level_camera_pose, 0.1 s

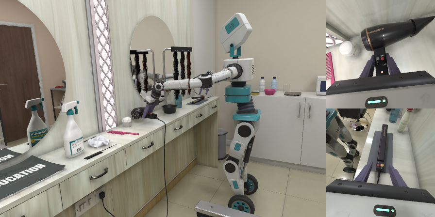R 412 384 2532, -36 70 -61, -86 0 51, 61. L -140 401 1676, -43 86 28, 61 5 79, 40. Base. Camera 1332, -1 21 98, 100 5 0
R603596883464570439414500551061 L465600669457586528561505579040 B500500500

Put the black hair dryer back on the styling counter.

L464604669456585529561505579030
